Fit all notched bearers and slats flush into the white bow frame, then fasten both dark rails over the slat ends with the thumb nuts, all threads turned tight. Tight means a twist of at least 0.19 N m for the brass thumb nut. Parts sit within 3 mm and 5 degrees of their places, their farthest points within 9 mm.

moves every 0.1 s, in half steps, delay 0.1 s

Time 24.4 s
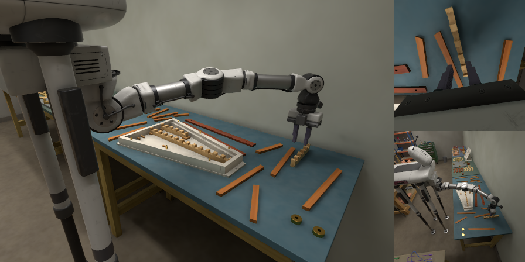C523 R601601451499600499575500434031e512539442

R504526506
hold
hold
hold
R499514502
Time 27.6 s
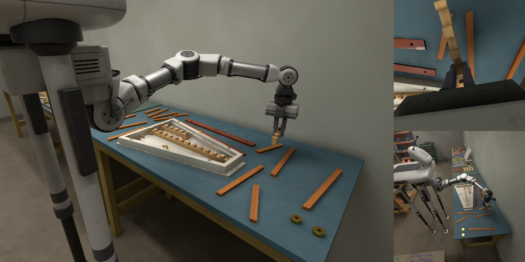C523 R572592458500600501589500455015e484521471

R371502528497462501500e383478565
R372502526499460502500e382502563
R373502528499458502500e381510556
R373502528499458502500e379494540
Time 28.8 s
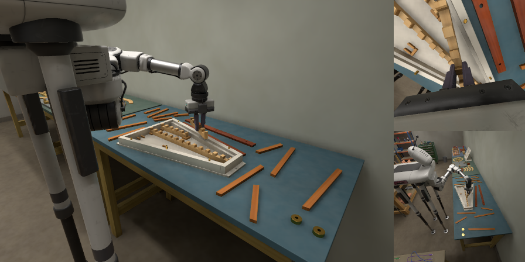C523 R494592474500600499592500540015e406521486

R371500528500460500500
R373500526500462500500
R373502526499464502500
R380504527499468502500e392508421
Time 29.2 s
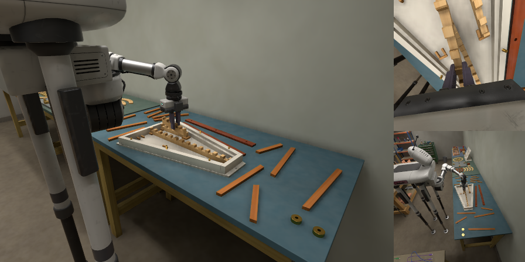C523 R468592479500600499578500563015e379519472

R390512523499472502500
R410522518500478500500
R437534515500488500500
R464538508500494500500
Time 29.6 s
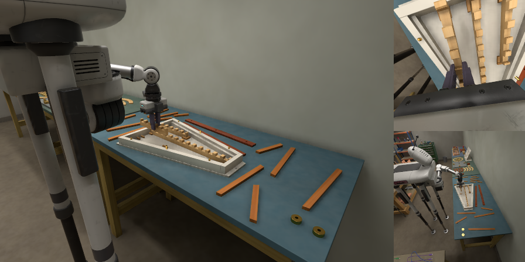C523 R449596483501600499567500574015e364523458

R485532504
R496522500
R500510500
hold
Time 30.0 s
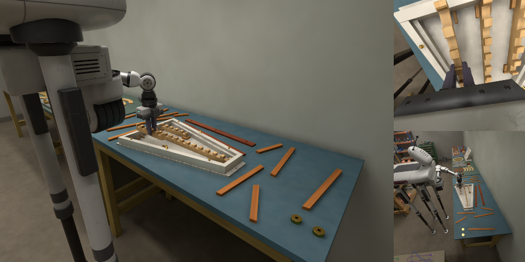C523 R447601483500600499566501575015e363525458

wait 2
R503502499
R504504500501502503500
R503508499
R501512498
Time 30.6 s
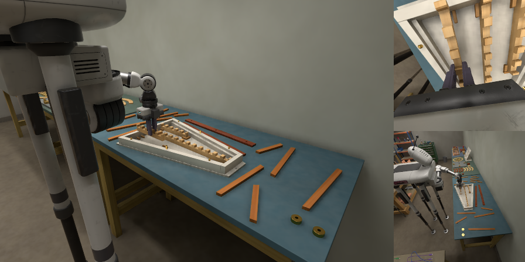C523 R448602484499600500567501575015e364525459

R501516498
R500520500
R499522502
R497524503
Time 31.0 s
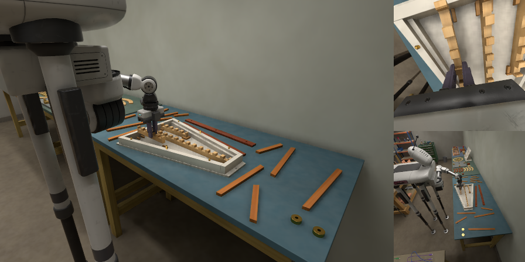C523 R448606483499600499567501575015e364527460

R499522502
R499522502
R500518500
R500514500
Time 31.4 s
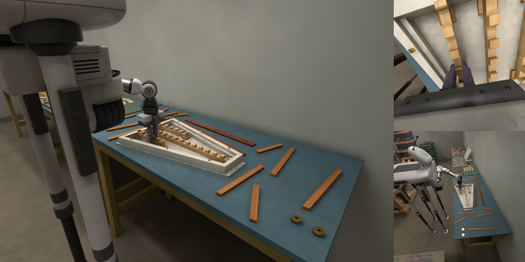C523 R448610484499600499567501575015e364529461

R500508500
hold
hold
R500500500
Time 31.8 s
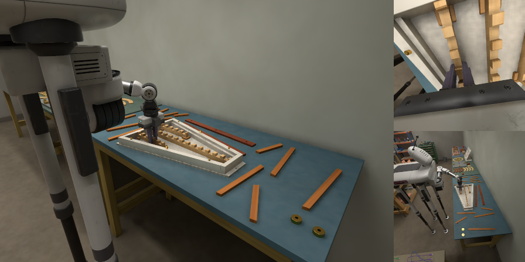C523 R448612484499600499567501575015e364529461

R500500500500500500510
hold
hold
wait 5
R500476500
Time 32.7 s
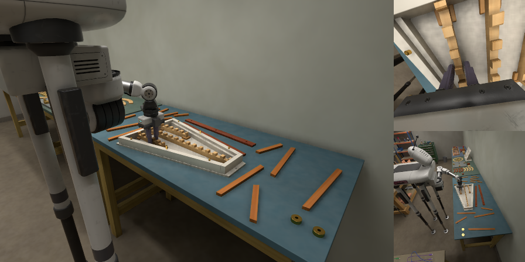C523 R448612484499600499567501575025e364529461

R499452502500500500513
R489430515500506500500
R479426534500516500500e485476474
R464442559500536500500e485496478
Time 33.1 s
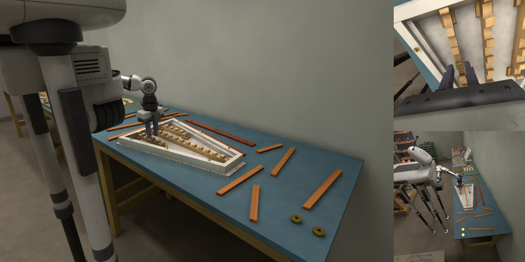C523 R446601486499600500569501573038e363524457

R455466574500556500500
R451486584500568500500
R452496582500570500500
R453500580500572500500
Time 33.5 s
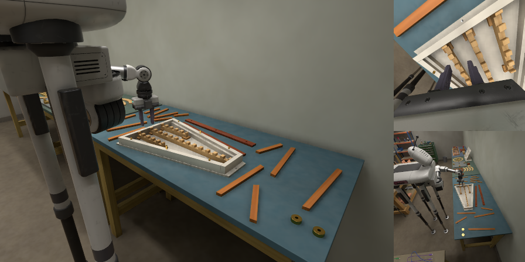C523 R438595501500600500591500541038e360528456

R454500578500574500500
R454500576500574500500
R455500574502574501500
R455500574502574501500
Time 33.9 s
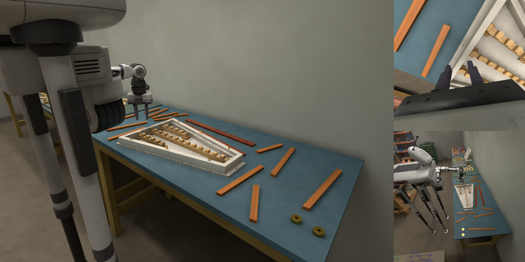C523 R428595517500600499600500491038e361532458

R454500576502574501500
R454500578500572500500
R453502580500572500500
R455506581500568500500
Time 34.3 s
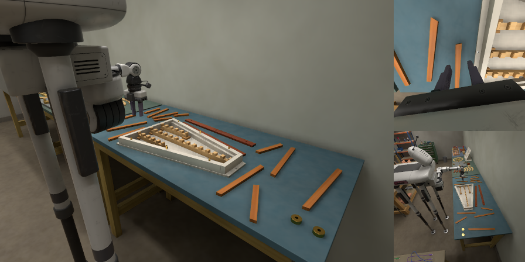C523 R418595532501600499582499443038e364536462

R457514575502560501500
R464530559502540501500
R474544541502522501500
R486546522
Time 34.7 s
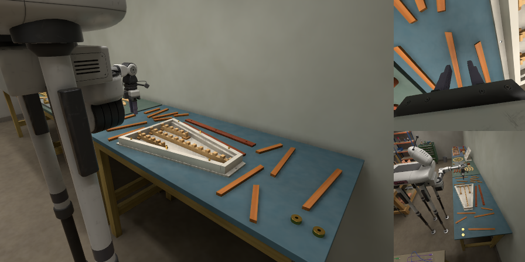C523 R410599546501600499557499418038e368540467

R496538509
R500522500
hold
R500500500500500500500
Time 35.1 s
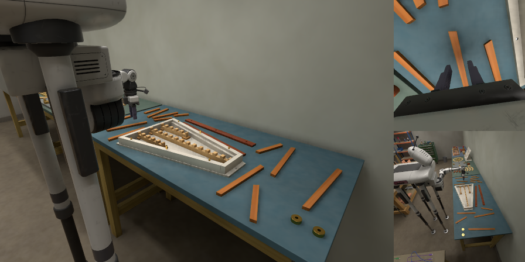C523 R409606548500600500555500416038e368543468

hold
hold
R502514501
R502530501500502500500
R502542501
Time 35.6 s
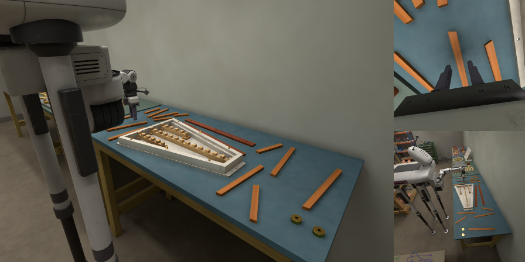C523 R409609548500600499554499416038e368544468

R500540500
R500534500
R500526500
R500514500
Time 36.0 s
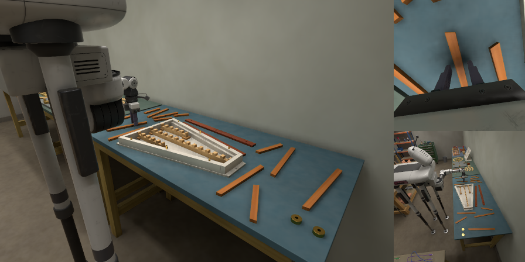C523 R409616548500600499554499416038e369547469

hold
R500500500
R500500500500500500462
hold
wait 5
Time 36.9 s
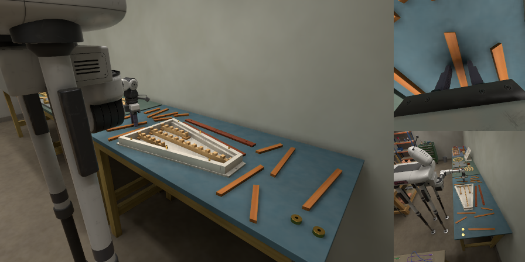C523 R409616548500600500554499416022e369548468

hold
hold
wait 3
R500482500
R500462500
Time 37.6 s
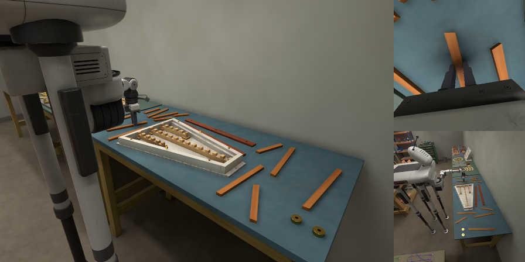C523 R409615548500600499554499416018e369547468

R500436500
R506420496
R529416478499498502500
R556426456500494500500
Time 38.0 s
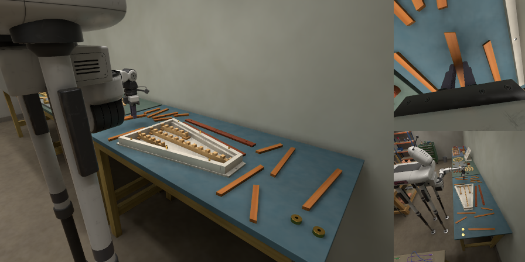C523 R412601547500600500555500416018e368539468

R579452436500492500500e496480494
R592478426498490499500e499490497
R598496422498488499500
R600500423498488499500
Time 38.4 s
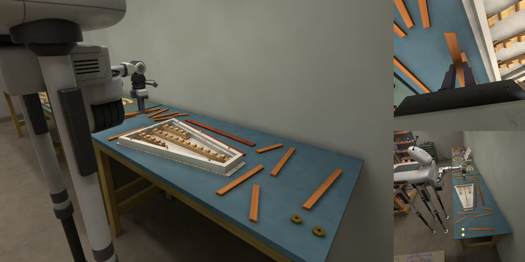C523 R429594533500600500560500420018e368535467

R600502423500488500500
R600502423500488500500
R600502423498486499500
R598500422498486499500
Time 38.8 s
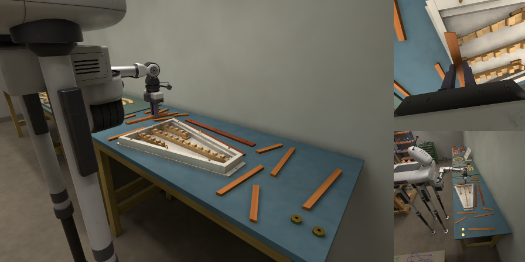C523 R450594517500600500567500426018e373533471

R598500422498488499500
R595502425501490498500
R587510433501490498500e550502535
R574518443500492500500
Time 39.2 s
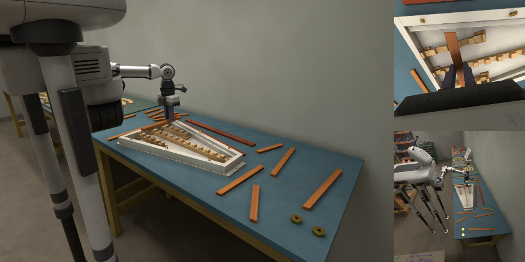C523 R469595502500600500573500432018e382531477

R552530459498494499500
R533538475
R514536488
R506526496
